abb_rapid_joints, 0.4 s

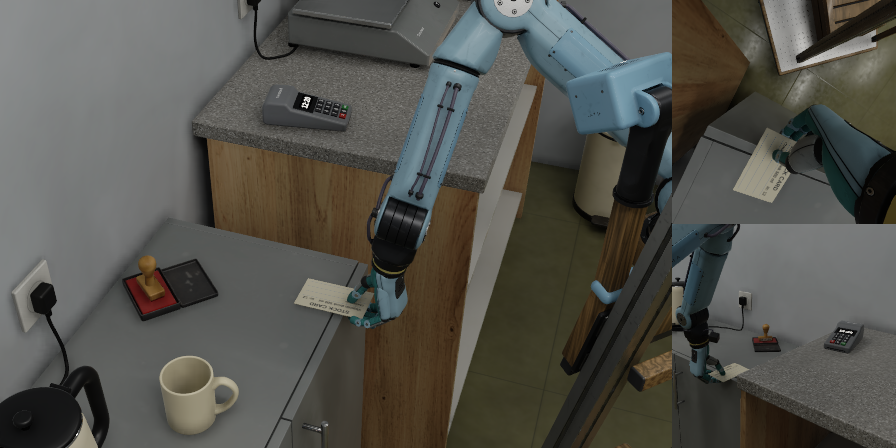R joints -33 51 42 120 -83 36 -80, 483 408 3, 60 45 -67, -53 -40 -75, 4, tips 15 35 124, 21 55 125, 4 52 125, -13 52 122, -28 52 109. Torso joints 619. Camera -557 971 1103, 71 -35 -61, -44 -90 1
MoveAbsJ [-33.4,51.1,41.7,119.5,-82.9,35.9,-79.8], vmax, fine, tool0;
g_MoveTo 4.0;
Set_thumb [15.3,34.5,124.3];
Set_index [20.9,55.3,124.7];
Set_middle [4.1,51.8,124.7];
Set_ring [-12.8,51.8,121.9];
Set_little [-27.5,52.1,108.9];
Set_torso [619.5];

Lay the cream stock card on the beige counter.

MoveAbsJ [-32.1,49.3,43.5,119.7,-79.3,36.7,-83.0], vmax, fine, tool0;
g_MoveTo 0.0;
Set_thumb [16.3,49.9,119.5];
Set_index [20.2,49.5,122.9];
Set_middle [4.1,50.0,123.3];
Set_ring [-11.8,48.9,121.0];
Set_little [-27.1,51.7,108.8];
